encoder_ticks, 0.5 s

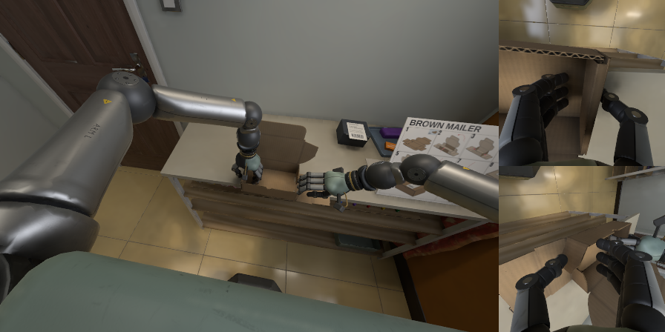R joints 69 62 -89 111 -41 13 46, 486 -133 875, 9 70 -70, -2 71 71, 45, tips 0 -32 145, 23 30 146, 0 30 147, -23 30 146. L joints 92 18 -113 86 -69 2 67, 549 94 820, 1 2 -100, 2 100 2, 43, tips 0 32 145, 23 -28 145, 0 -29 146, -23 -28 146. Torso joints 723. Base. Head 10 52. Camera 127 11 1443, 60 11 -79, 17 -99 0
2838,2759,1032,3307,1584,2197,2577,45,0,-32,145,23,30,146,0,30,147,-23,30,146,3093,2250,761,3026,1268,2071,2814,43,0,32,145,23,-28,145,0,-29,146,-23,-28,146,723,0,0,2048,2161,2641

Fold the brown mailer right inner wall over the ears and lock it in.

2840,2720,1036,3278,1579,2192,2585,44,0,-32,145,23,30,146,0,30,147,-23,30,146,3087,2243,755,3017,1269,2067,2813,48,0,32,145,23,-33,148,0,-33,148,-23,-33,147,722,0,0,2048,2160,2642
